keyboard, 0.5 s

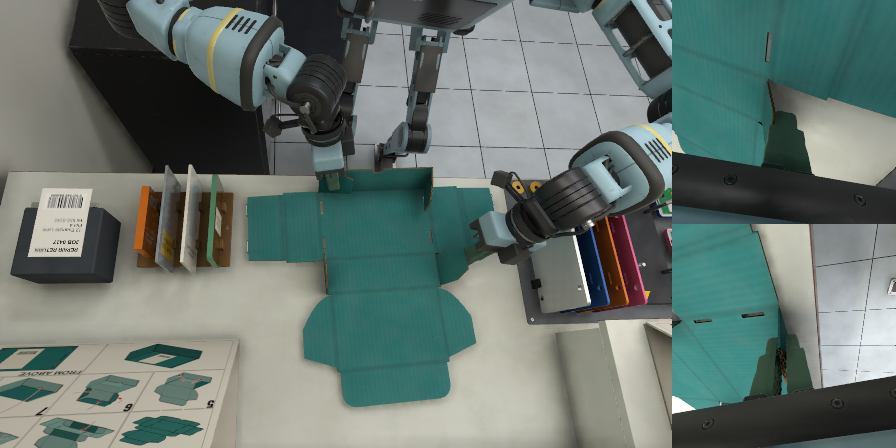R 64 685 318, 20 95 -24, -6 26 96, 7. L 303 683 176, -36 91 -19, 93 38 2, 0. Base. Camera 724, 10 94 32, 99 -10 0

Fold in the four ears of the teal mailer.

R> f1 x6 L> a50 r7 s4 i1 q2 l11
